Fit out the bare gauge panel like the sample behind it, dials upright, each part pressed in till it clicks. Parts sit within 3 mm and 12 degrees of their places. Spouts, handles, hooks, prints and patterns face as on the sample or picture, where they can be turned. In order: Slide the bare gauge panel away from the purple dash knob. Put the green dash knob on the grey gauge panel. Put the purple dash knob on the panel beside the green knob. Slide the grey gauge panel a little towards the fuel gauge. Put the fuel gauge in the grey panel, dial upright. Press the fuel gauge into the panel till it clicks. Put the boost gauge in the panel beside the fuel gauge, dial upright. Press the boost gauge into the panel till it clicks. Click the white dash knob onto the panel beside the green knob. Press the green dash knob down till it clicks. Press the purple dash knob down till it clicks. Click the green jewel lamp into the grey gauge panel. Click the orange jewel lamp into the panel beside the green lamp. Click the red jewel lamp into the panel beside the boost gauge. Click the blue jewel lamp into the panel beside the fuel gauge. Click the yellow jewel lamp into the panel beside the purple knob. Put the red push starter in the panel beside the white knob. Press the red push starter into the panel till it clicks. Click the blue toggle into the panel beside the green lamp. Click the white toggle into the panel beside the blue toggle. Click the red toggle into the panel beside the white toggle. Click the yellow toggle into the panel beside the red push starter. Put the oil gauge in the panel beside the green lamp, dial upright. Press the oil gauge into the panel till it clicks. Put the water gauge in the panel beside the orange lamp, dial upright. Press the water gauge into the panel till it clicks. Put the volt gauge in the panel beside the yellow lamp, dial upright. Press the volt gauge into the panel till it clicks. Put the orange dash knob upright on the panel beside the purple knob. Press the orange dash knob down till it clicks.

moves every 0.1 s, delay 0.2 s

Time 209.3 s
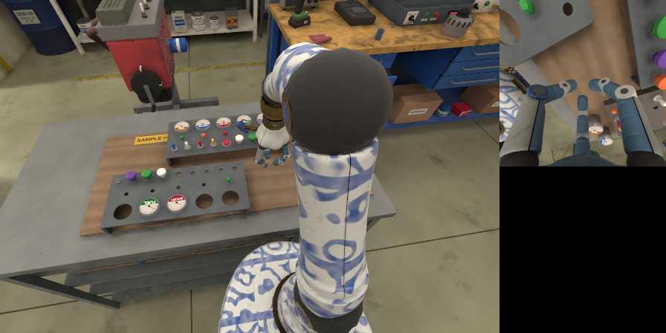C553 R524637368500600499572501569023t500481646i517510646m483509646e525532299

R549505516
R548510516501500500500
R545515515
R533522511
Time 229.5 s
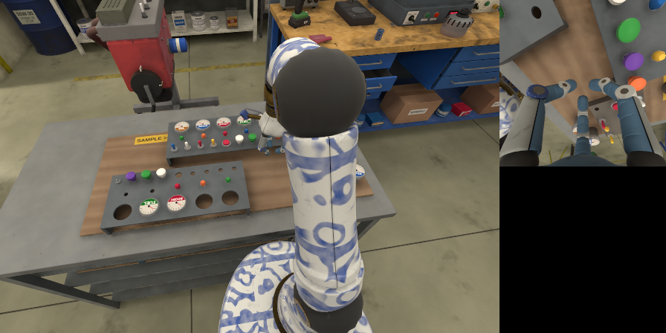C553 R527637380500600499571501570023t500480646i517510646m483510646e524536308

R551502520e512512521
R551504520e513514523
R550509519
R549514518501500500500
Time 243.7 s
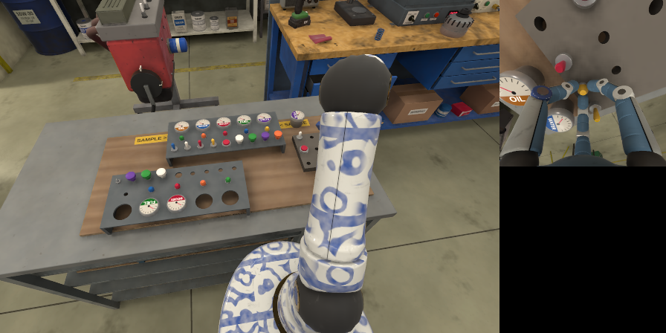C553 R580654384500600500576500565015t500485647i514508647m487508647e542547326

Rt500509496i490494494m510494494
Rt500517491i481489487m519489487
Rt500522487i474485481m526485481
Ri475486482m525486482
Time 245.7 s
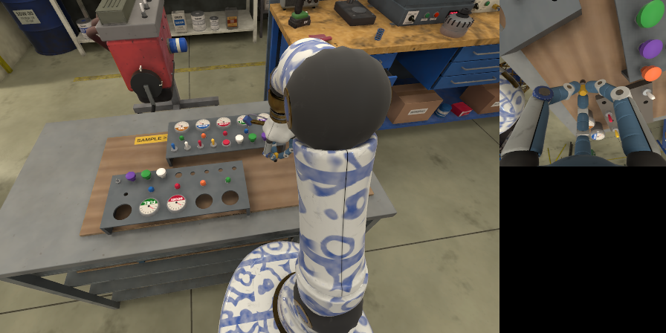C553 R515635368501600500569499572011t500487646i512507646m488507646e523532298

R446500488500497500500
R445500488500497500500
R447500488499498501500
R447499487499498501500
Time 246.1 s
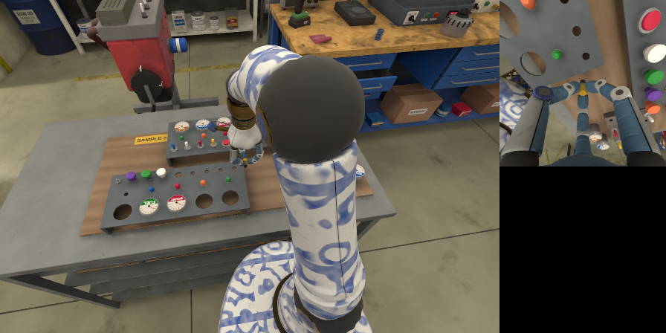C553 R494635363501600500566499575011t500487646i512507646m488507646e516532295

R446500487500497501500
R446500488500497501500
R446500488500497501500
R447500488500498500500
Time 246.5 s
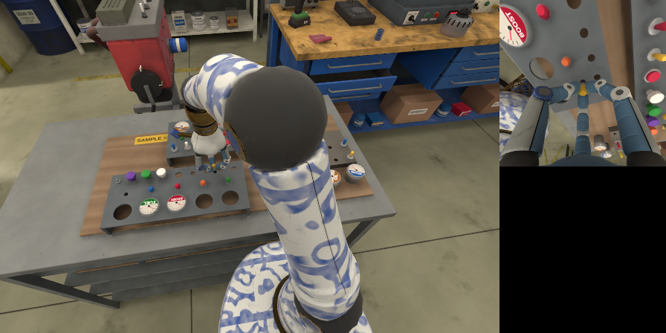C553 R470635357500600500563500577011t500487646i512507646m488507646e508535295

R446500488500498500500
R445500488500498501500
R446500488500497501500
R447500488500497501500
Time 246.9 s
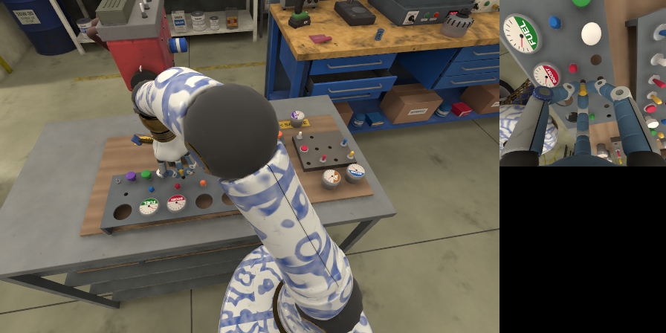C553 R447635351501600500561500579011t500487646i512507646m488507646e497541296

R447501488500498501500
R446502488500498501500
R449505489500497501500
R456510491
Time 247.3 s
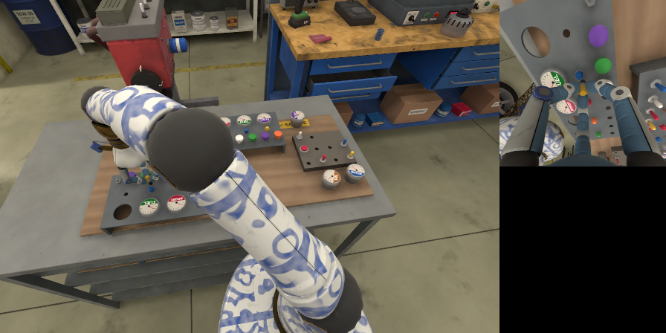C553 R423635346501600499558500581011t500487646i512507646m488507646e484551297

R470511493501499501500
R486509497
R497504500
R501502501
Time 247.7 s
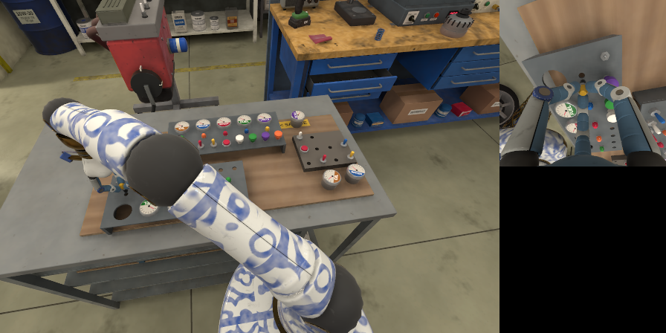C553 R410639342500600500556500583011t500487646i512507646m488507646e476560298

hold
hold
hold
R499503499t500527482i467481471m533480470
R499505498t500530478i464479465m536478464
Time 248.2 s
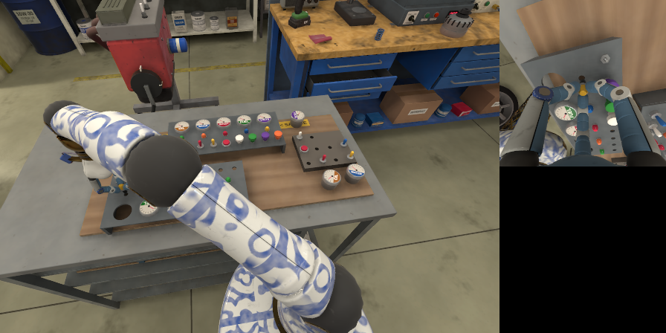C553 R410640342500600500556500583011t500487646i512507646m488507646e476560298

R499507499t500531478i463479465m537478464
R499507500
R500510500
R500512500
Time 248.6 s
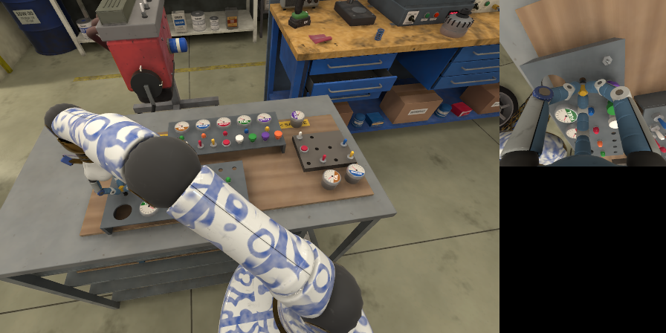C553 R409643342500600500556500583010t500488645i511506645m489507645e475561298

R500511500
R501508500
R501507500
R501508500
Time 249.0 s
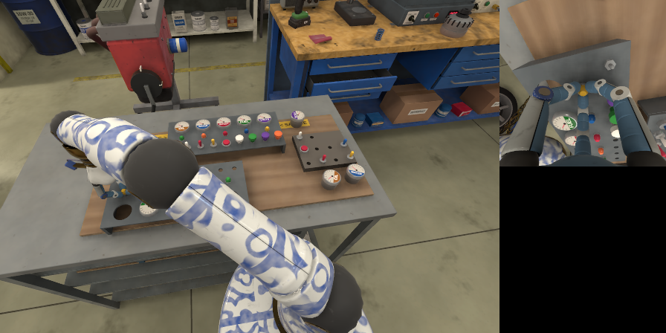C553 R409647342500600500556500583010t500488645i511506645m489507645e475562298

R500510500
R500512500
hold
hold
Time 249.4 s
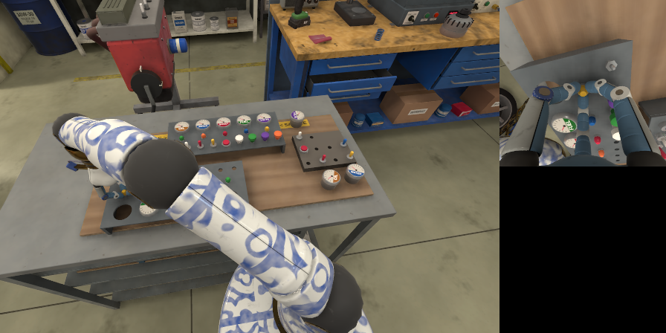C553 R409648342499600501556500583010t500488645i511506645m489507645e474562299

R501509501t500517491i479488486m521487486
R501506501t500500501i499500500m501500500
R501503501t500499500i501500500m499500500
R500500500t500499500i501501500m499501500
R500499500t500499499i501501500m499501500
R501495500t500498499i501501499m499501499
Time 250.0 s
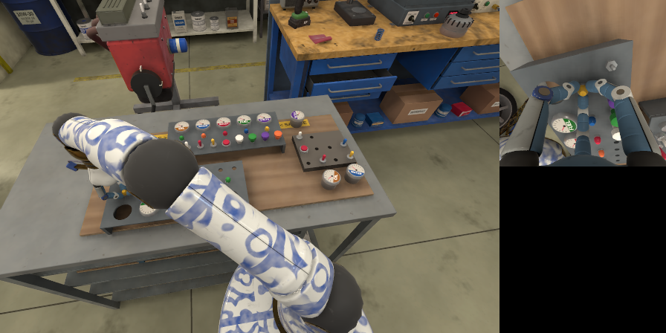C553 R409647342500600500556500583014t500486646i513507646m487508646e474562298

R502483501t500491500i508505500m492504500
R506471502t500486500i510506500m490505500
R520466507t500490501m491504501
R535469511i505503501
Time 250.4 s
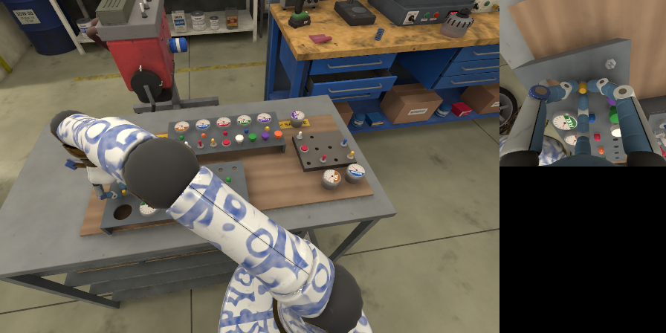C553 R410641342500600500556500583028t500477646i519511646m481511645e476559298

R545477515m498501501
R550486517
R552493517
R552497517e524482498
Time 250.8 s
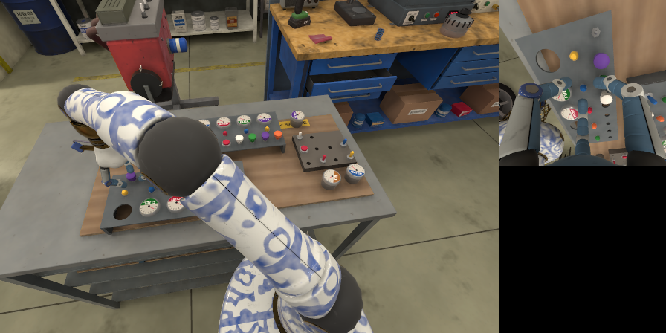C553 R428631349499600500556500583039t500472647i524513646m476514646e488547297

R552499517
R552499518
R552499518
R552500517
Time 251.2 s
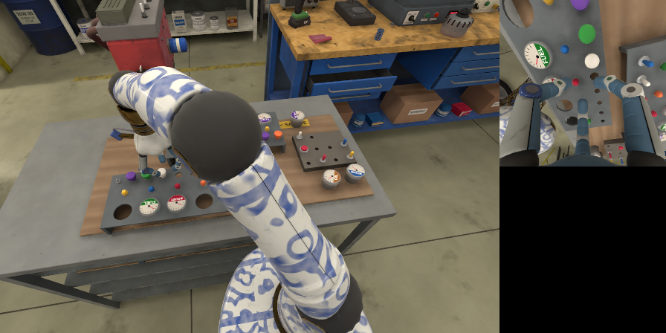C553 R451630357499600500556500583039t500472647i524513647m476514647e500540297

R551500517
R551500518
R553500518
R553499518
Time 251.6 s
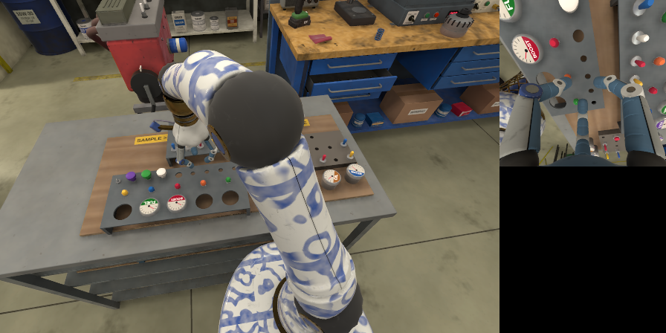C553 R470630363500600500556500583039t500472647i524513647m476514647e509536298

R551499517500499500500
R551500517
R552500518
R552500518
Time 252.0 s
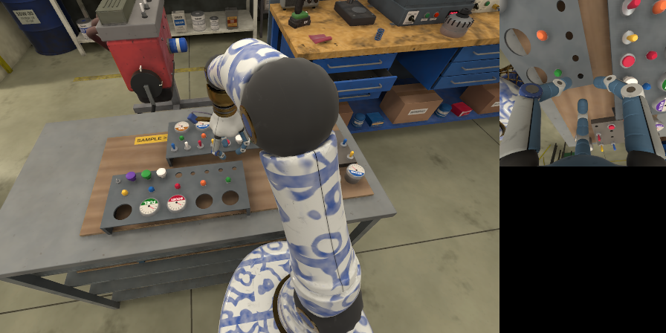C553 R493630371499600500556501583039t500472647i524513647m476514647e517534301

R552500518
R552500518
R552500518
R552502517
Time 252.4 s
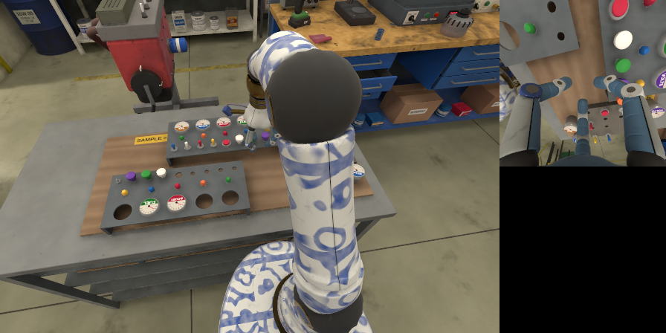C553 R516630380499600500556501583039t500472647i524513647m476514647e522535306

R552506517
R550511517
R546520516
R540530514
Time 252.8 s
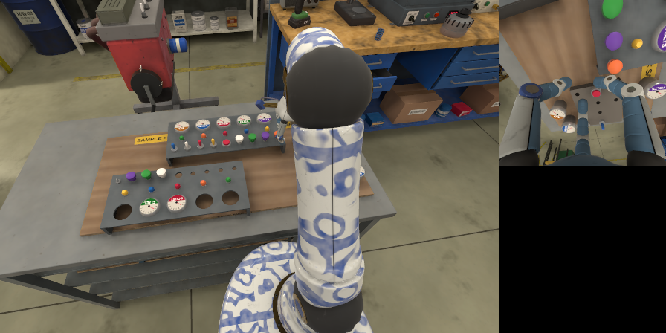C553 R541632388500600499555501583039t500472647i524514647m476514647e528539314

R526535509
R513534504
R504522501
R500509500
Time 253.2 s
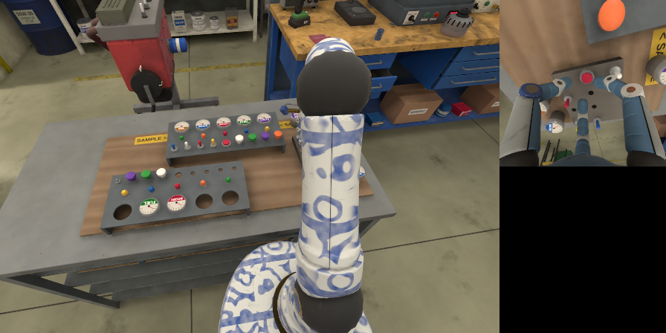C553 R552645392500600499555501583039t500472647i524514647m476514647e532546324

hold
hold
hold
hold
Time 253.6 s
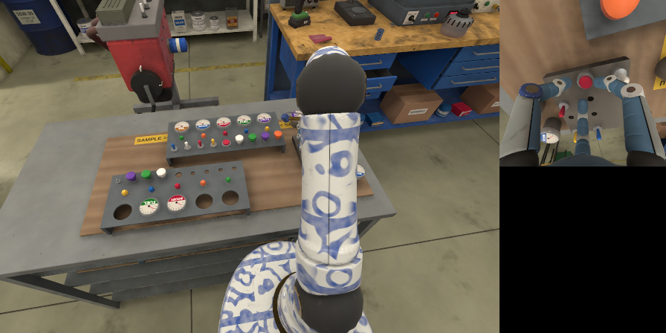C553 R553649393500600500555500583039t500472647i524514647m476514647e532546325

R499504503
R497509505
R498513504e496507507
R499513501e497506506
R500508500e499503503
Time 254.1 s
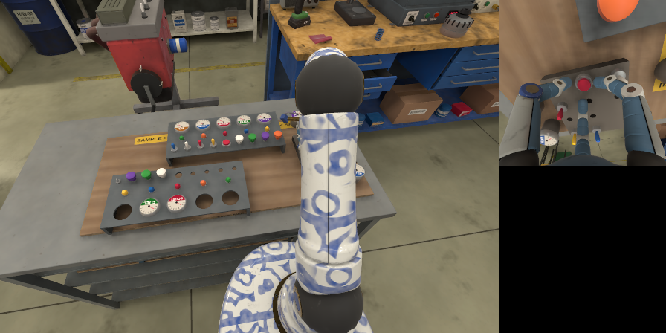C553 R552651394500600500555500583039t500472647i524514647m476514647e531548327

Re500501501
hold
hold
Rt500505500i496498500m504497500
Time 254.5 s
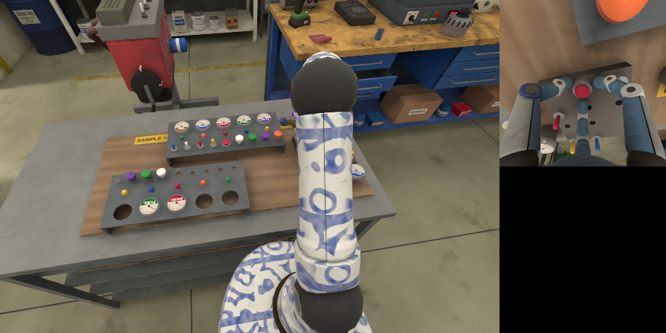C553 R552654394500600500555500583039t500472647i524514647m476514647e531549328

hold
Rt500505500i496498500m504497500
Rt500505500i496498500m505498500
Rt500505500i496498500m505498500
Rt500500499i496498500m501500500
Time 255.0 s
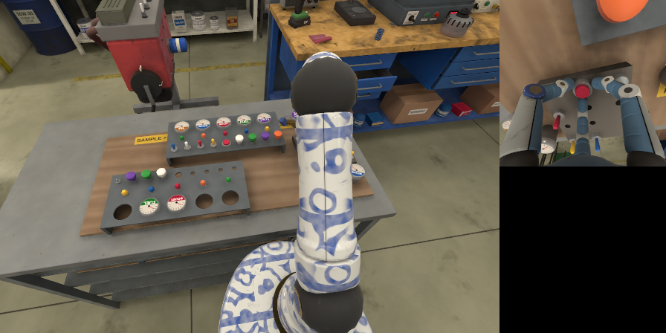C553 R552654394500600500555500583030t500478647i520511647m480511647e531549328

Rt500504498i495497497m505497497
Rt500510495i487493493m513492493
Rt500517493i481489489m520488488
Rt500514494i483491491m518490491
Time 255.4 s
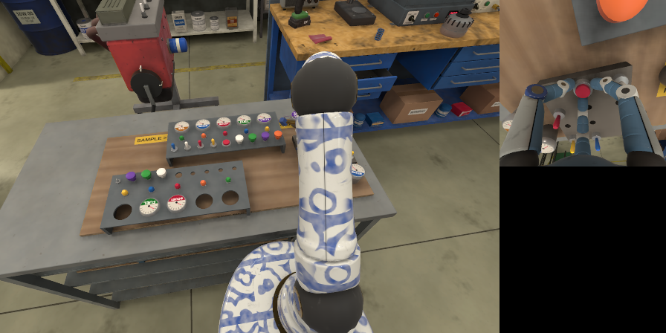C553 R552654394500600500555500583028t500478646i519511647m481511647e531549328

R500492500
R499479500
R490469497
R475467492i484490491
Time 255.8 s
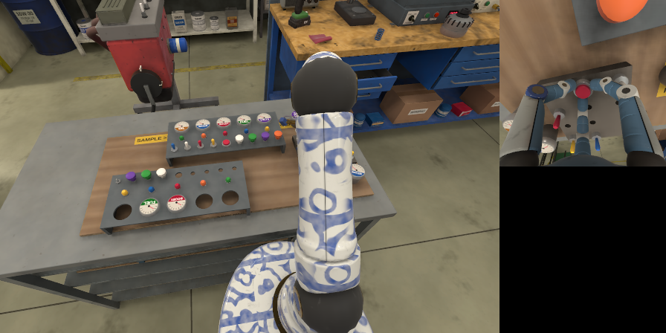C553 R552650394500600500556500583026t500480646i518511646m482510646e531548326

R462473488t500514494i483490491m518489490
R453482485t500515493i482489490m519489489
R450490485i481489489m520488489
R449495485
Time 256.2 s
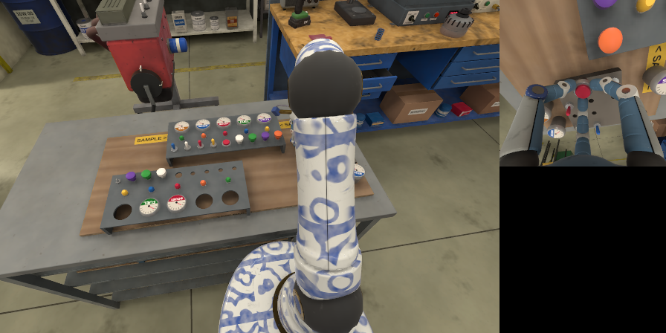C553 R540639390500600500556500583026t500480646i518510646m482510646e526541317

R449498485
R449500484
R448500484
R448500484
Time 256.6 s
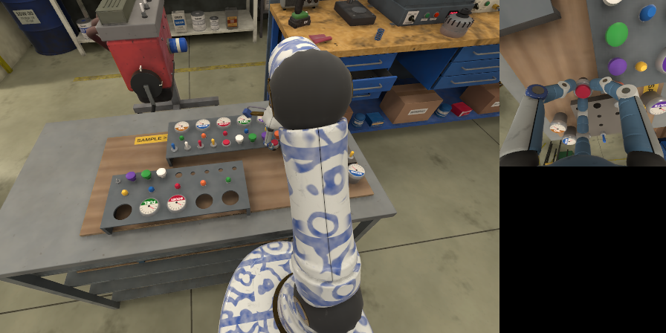C553 R515638382500600500556500583025t500480646i518510646m482510646e519538310

R449499484
R449499484
R449500485
R448500485
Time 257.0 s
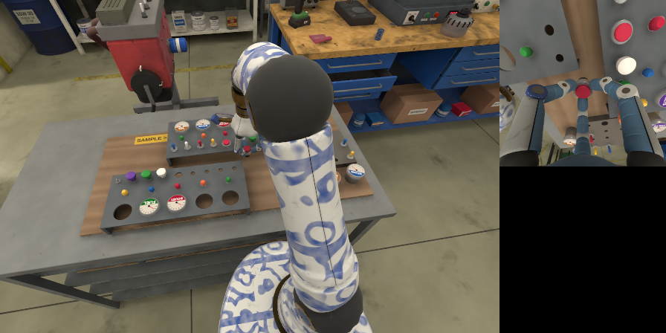C553 R493637375500600500556500583025t500480646i518510646m482510646e512538305

R449500484
R450500484e478507494
R449500485
R448501485
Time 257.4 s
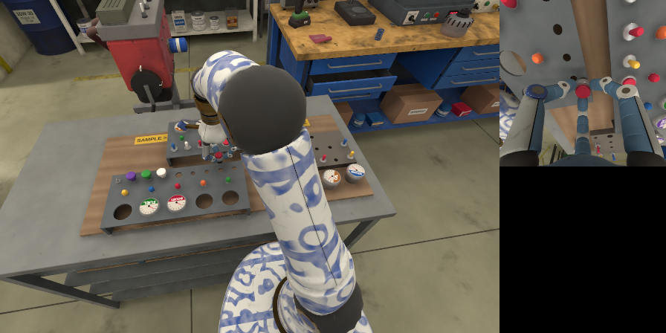C553 R471638368500600500556500583025t500480646i518510646m482510646e504540302

R452503485
R456505486
R469506490
R486505496
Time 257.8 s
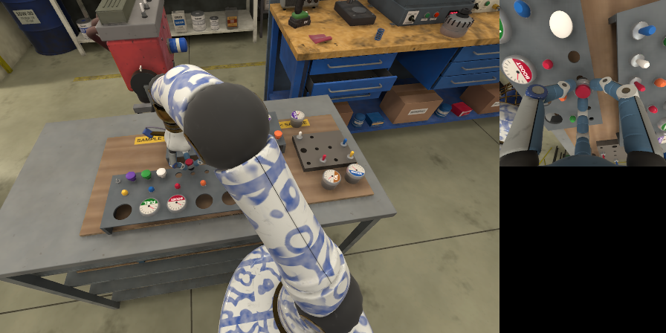C553 R450639361500600500556500583025t500480646i518510646m482510646e494545301

R498503500
R501502500
hold
R500500500
